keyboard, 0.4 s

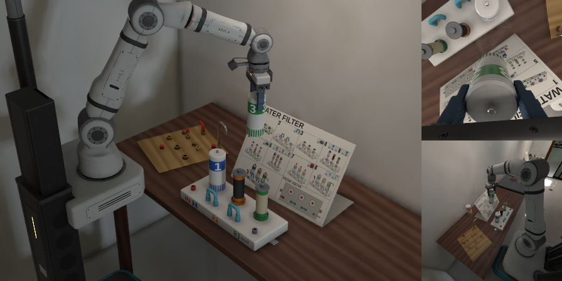R 150 1006 1818, -1 100 0, -25 0 97, 59. Base. Camera 1375, 0 54 84, 100 0 0

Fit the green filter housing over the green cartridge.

> d8 f24 s90 q13 x10
